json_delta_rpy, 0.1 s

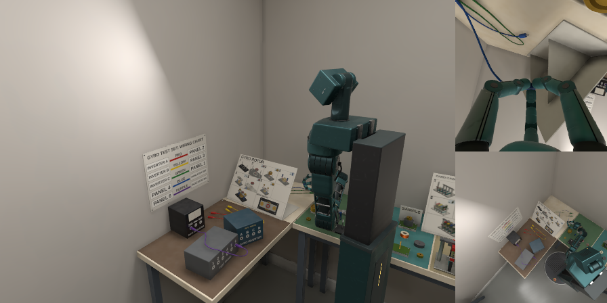R 387 -367 144, 88 18 -43, -10 97 21, 8, tips 0 -11 148, 10 6 149, -13 8 151. Base. Camera -456 961 867, 72 -62 -31, -67 -75 -4

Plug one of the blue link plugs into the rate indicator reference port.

{"arm": {"position": {"x": -0.7, "y": 5.6, "z": 20.7}, "rotation": {"roll": 3.2, "pitch": -4.2, "yaw": -0.4}, "grip": 0.00}}
